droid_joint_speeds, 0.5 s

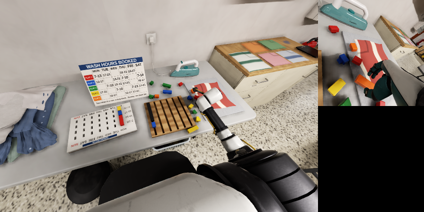R joints 2 36 101 5 -78 58, 430 -486 801, 0 0 -100, 63 -77 -1, 34, tips 15 22 125, 24 71 125, 6 72 126, -10 40 66, -21 39 59. Torso joints 328. Base. Head -17 52. Camera 85 -27 1419, 55 -18 -81, -30 -95 1

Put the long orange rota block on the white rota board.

[0.00, -0.06, -0.08, -0.05, 0.08, -0.02, 0.64, 0.000, 0.000, 0.000, 0.000, 0.000, 0.000, 0.000, 0.000, 0.000, 0.000, 0.000, 0.000, 0.000, 0.000, 0.000, 0.000, 0.000, 0.000, 0.000, 0.00, 0.00]
